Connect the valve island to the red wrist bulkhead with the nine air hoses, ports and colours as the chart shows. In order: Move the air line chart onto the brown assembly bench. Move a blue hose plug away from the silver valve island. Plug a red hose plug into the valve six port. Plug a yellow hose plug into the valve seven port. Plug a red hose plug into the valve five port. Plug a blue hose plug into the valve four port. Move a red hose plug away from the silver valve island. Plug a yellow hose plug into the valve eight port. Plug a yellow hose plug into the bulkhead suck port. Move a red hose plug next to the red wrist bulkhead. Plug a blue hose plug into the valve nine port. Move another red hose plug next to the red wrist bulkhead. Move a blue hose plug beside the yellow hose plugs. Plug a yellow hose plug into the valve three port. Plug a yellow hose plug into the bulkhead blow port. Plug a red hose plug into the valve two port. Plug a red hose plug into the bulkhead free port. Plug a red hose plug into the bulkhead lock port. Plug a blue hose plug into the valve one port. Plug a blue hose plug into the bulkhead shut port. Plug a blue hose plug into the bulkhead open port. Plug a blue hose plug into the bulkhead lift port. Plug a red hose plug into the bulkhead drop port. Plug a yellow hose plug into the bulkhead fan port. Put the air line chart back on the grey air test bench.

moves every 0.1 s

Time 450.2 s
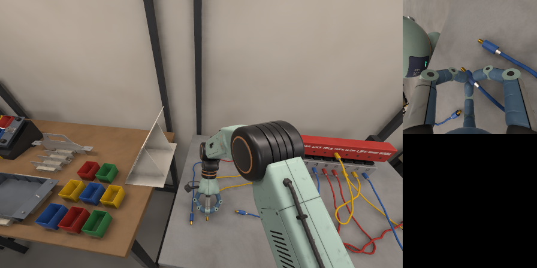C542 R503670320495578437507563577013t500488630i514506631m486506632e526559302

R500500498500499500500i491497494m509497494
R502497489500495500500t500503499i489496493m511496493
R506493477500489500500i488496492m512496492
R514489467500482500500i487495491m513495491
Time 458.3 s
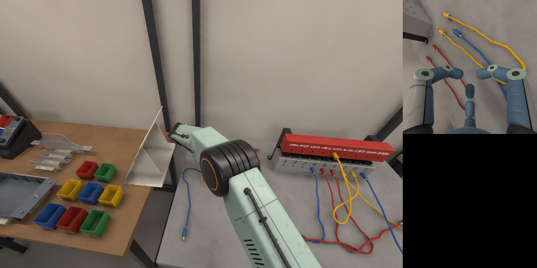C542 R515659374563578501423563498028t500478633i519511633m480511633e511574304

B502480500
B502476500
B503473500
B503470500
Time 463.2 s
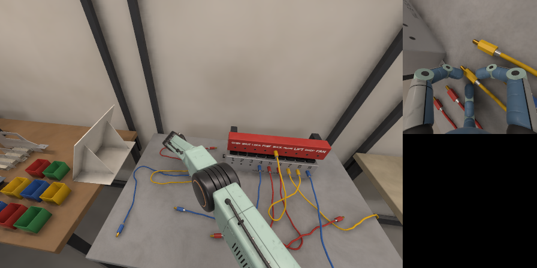C542 R506676379562578499422562501027t500478633i519509632m481510632e505598307

R502502499m504499501
R502502498t500505499i495499500m505499500
R502504498t500501499i497500499m503500499
R501506499t500506496i491496494m509496494
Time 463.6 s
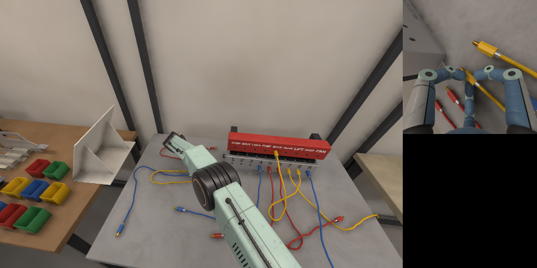C542 R507676378562578499422562501017t500484632i515507632m485507632e505597307

Rt500510493i486493489m515493489
Rt500511493i486494490
R501502500t500509495i485494490
R501499499t500505499m515494490
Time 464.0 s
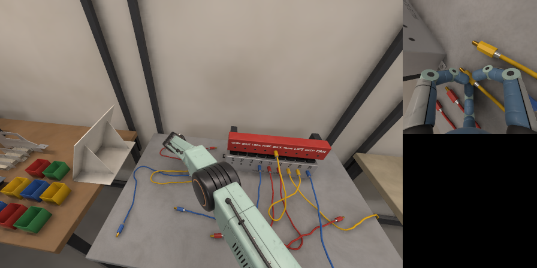C542 R507676378563578499422563501011t500490626i514505631m486506631e505597307

R501494500t500502502m514494490
R500489500t500499504i487497492m513495491
R500486500t500498504i489498493m511496492
R500486500t500497504i491500494m510498494
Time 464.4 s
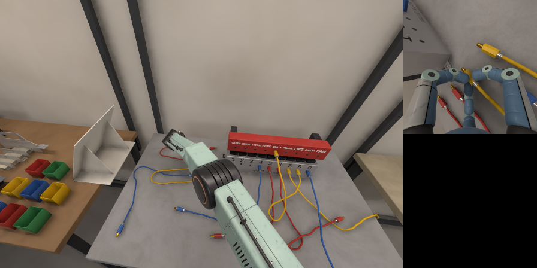C542 R507671378563578499422563501011t500489629i514505632m486506632e506593307

R500491500t500496503i492501495m508499495
Rt500496503i494502497m506500496
Rt500496502i495503498m505501497
Ri496502498m504501497
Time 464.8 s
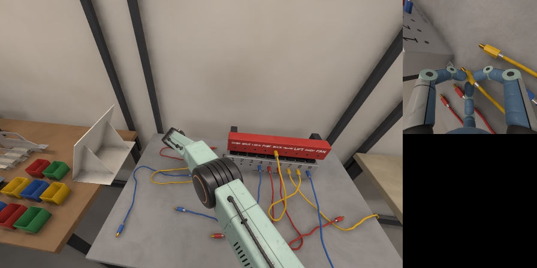C542 R507670378563578499422563501015t500485632i513508632m486507632e506592306

Rt500501499i498500499m503500499
Rt500503498i496498498m505498498
R500499498500501499500t500505497i494496496m507497496
R498492492500501496500t500508495i488494491m513494491
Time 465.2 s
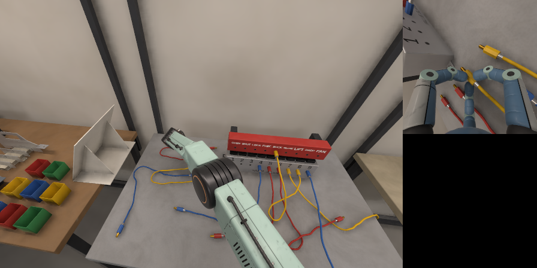C542 R507669377564577499423564501013t500487630i514507632m486507632e506592306

R496483485499500492500t500508495i485493489m515493489
R493471477499499488500t500506496i486494489m514493489
R490464471500497485500t500503499i486495490m514494490
R487460467501494485500t500501500
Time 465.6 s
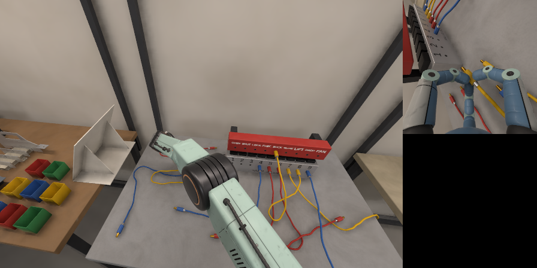C542 R504656367577564501436577499011t500490628i514506631m486506632e501583301

R485460467502492486500t500500501i487496491m513495490
R484461465503490489500
R485463463503488493500t500500501i487497491m513496490
R489466460503487495500t500500502
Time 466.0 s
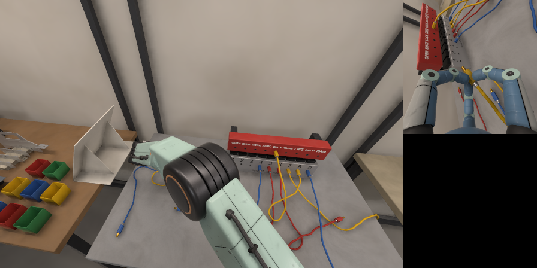C542 R497639352584552518449585493011t500490628i514506631m486506632e496563289

R495470457502486496500
R505479458500484496500t500499502m514497490
R516491463497483496500i487497491
R528508475492481495500
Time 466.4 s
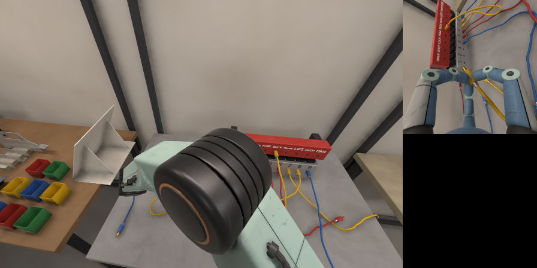C542 R501632336579547539458588479012t500489629i514506631m486506632e499543275

R538523489488481495500i487498491
R541530499485483496500t500500501m514498490
R542530504484484497500
R545527506485485496500t500500501m513498491
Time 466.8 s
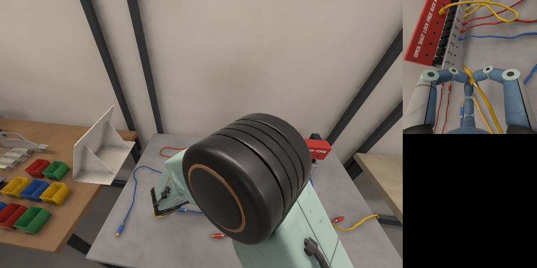C542 R520645335571552548473583451012t500489630i513507631m486506632e507538275

R547522507487485494500m513499491
R546515514491483491500
R545509520494481489500t500500501i488496491
R537507523496479489500t500499501
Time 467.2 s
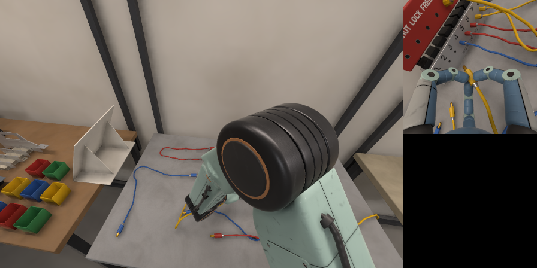C542 R539651343564550559500577436012t500488630i513508631m486505631e517538282

R532508523496476490500
R528512520495475491500i489496492
R526516518494477492500t500501500i488495491m514500491
R524520519495484495500i487495490m515500490
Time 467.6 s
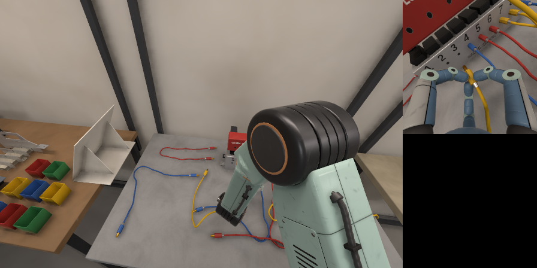C542 R551657351547549574531569435013t500487631i513508631m486505631e528541289

R521520521497492498500
R515516521i487495491
R508509517i488495491
R503504509
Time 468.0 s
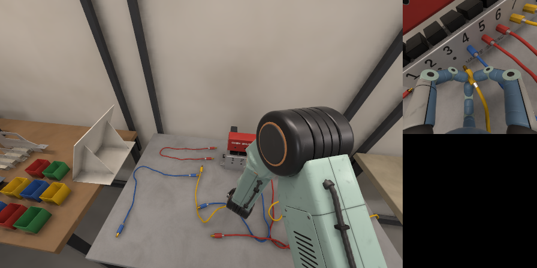C542 R557663359544550575535567435013t500487631i513508631m486505631e535547296

hold
hold
Rm515500490
hold
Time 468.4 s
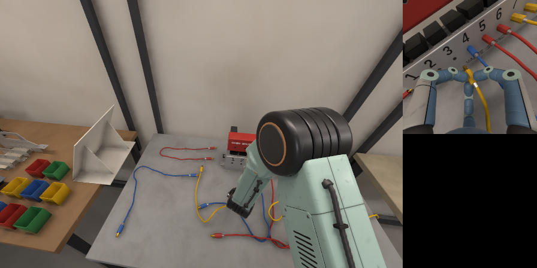C542 R557663359544549575535568435013t500487631i513508631m486505631e535547296

Ri487494490
R500499501m516501490
R499498505
R499497508i488495491
R499497509
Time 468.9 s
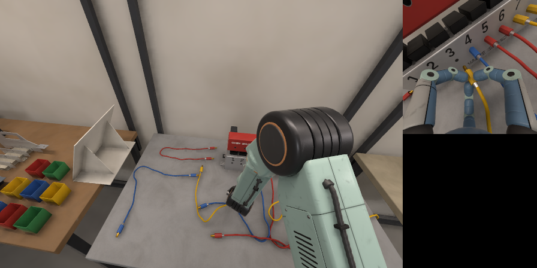C542 R556663361544549575535568435013t500488631i514508631m486506631e535547296

R499497509
R499497510i487494490
R499497509
R499500508
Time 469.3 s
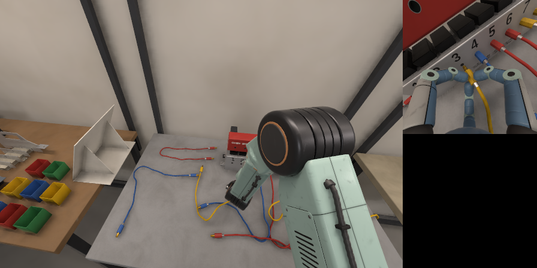C542 R556661365544549575535568435013t500488631i514508631m486506631e535547296

R500503506
R501504504
R500503503
R500502502
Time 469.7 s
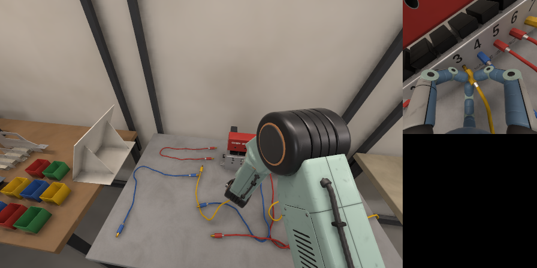C542 R556663368544549575535568435013t500488631i514508631m486506631e535549297

R500502502
R500501502
R500500502
R501499502
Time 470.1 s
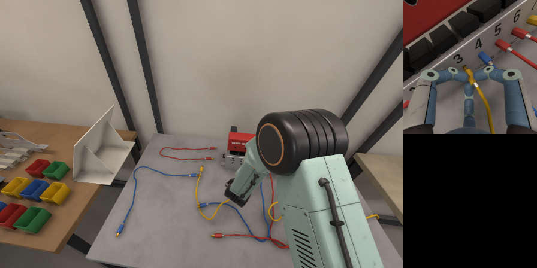C542 R556663369544549575535568435013t500488631i514508631m486506631e535549298

hold
hold
Rm515501491
hold
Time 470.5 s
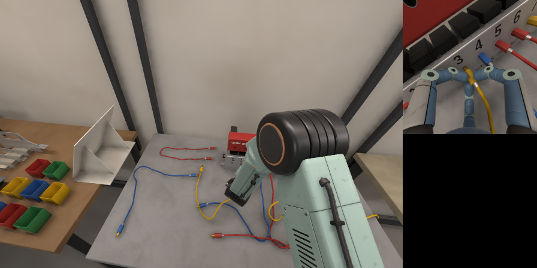C542 R556663369544549575535568435013t500488631i514508631m486506631e536549298

hold
R500500501t500505498i481491484m520497486
R500500502501500500500t500507496i479490481m521496484
R500499501504498500500
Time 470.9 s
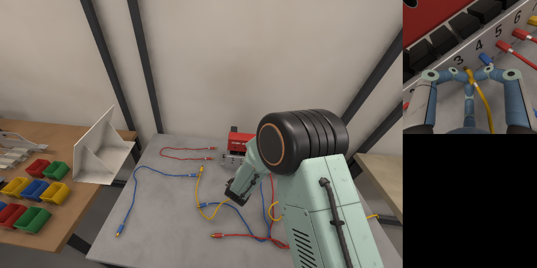C542 R556663369544549575535568435012t500488631i514507631m487506631e536549298

R501497500507496499500t500506497
R502497500508495499500t500505498i480491483
R501497500507495499500t500504498m521496484
R501498502505497499500t500503498m520496485
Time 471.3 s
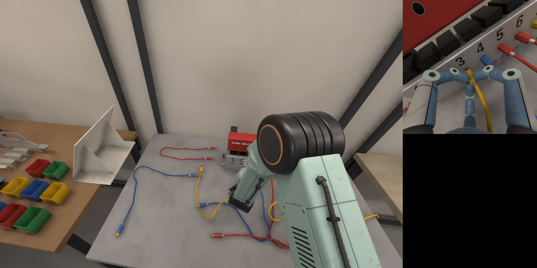C542 R557662369540541582539573444011t500490630i515506631m487508631e537552300

R501499504t500502498i480494484m519496486
R501500506t500501499i480495485m518496487
R501500507m517495488
Ri479495485m519494487
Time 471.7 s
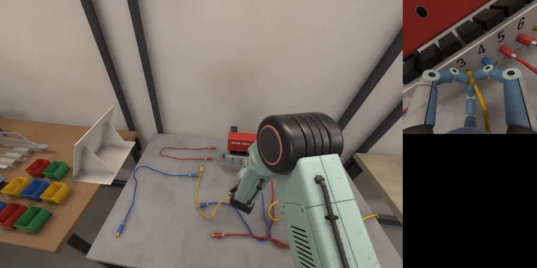C542 R557661370539539583540574447012t500490629i515505630m488509630e537552301

Rt500503499i477494482m520492485
Ri476494481
Rt500504498m520491484
R501501505i477495482m520491485
